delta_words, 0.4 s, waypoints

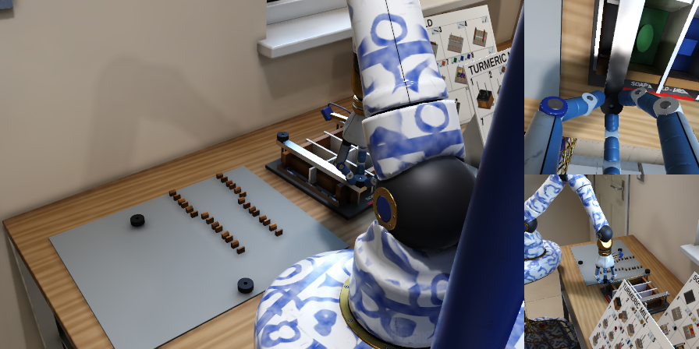R 201 577 891, 1 100 0, 94 -1 34, 19, tips 0 -17 145, 15 8 145, -16 9 145. Base. Camera 662, 0 54 84, 100 -1 0

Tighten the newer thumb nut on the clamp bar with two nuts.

R up 2 cw 31 close 4t500526484i467484475m531479474 B500500500
